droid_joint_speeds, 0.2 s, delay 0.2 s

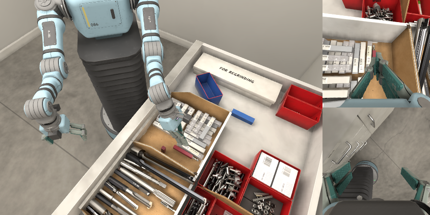R joints 67 0 46 0 -113 0, 552 -212 93, 0 0 -100, 0 -100 0, 120. L joints 69 -6 37 -22 -79 -128, 663 231 105, 45 30 -84, 71 -69 14, 0. Torso joints 332. Camera 954 93 839, -53 10 -84, 21 98 -1

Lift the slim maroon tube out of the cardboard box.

[0.03, 0.00, -0.05, 0.00, 0.01, 0.00, 0.00, 0.01, 0.00, 0.01, 0.00, -0.01, -0.01, 1.00, -0.081]
